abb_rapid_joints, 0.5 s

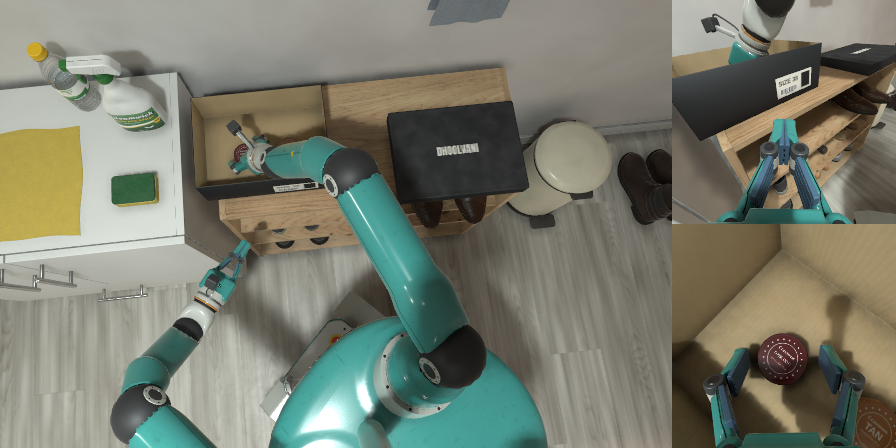R joints 18 70 75 -141 8 -63, 692 -311 22, 60 -2 -80, -4 -100 -1, 78. L joints 1 88 81 93 59 2, 523 -122 66, 16 -97 -17, -98 -14 -12, 0. Torso joints 528. Camera 236 -109 1211, 13 -17 -98, -78 -62 0
T_ROB_R: MoveAbsJ [18.3,69.6,75.5,-141.5,8.5,-62.6], vmax, fine, tool0;
T_ROB_R: g_MoveTo 78.1;
T_ROB_L: MoveAbsJ [1.2,87.8,81.3,93.2,59.3,1.5], vmax, fine, tool0;
T_ROB_L: g_MoveTo 0.0;
Set_torso [528.3];

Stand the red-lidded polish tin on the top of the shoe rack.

T_ROB_R: MoveAbsJ [18.2,69.7,75.6,-142.2,9.0,-62.1], vmax, fine, tool0;
T_ROB_R: g_MoveTo 37.4;
